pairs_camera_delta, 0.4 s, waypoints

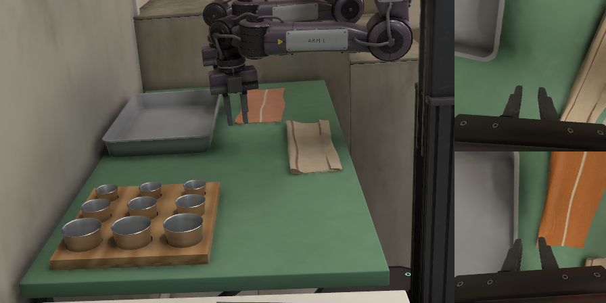R -3 -181 1758, 11 92 36, 99 -14 4, 26. L 25 -77 1479, 12 93 36, 99 -14 4, 26. Base. Camera 556, -8 -93 -36

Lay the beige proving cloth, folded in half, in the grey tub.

R: position x=+119 y=+27 z=-87 rotation rx=+0.3 ry=+6.3 rz=+4.2 grip=+3 | L: position x=+86 y=+33 z=-91 rotation rx=+0.4 ry=+6.4 rz=+4.8 grip=+4 | base forward=+0 left=+0 turn_left=+0.0
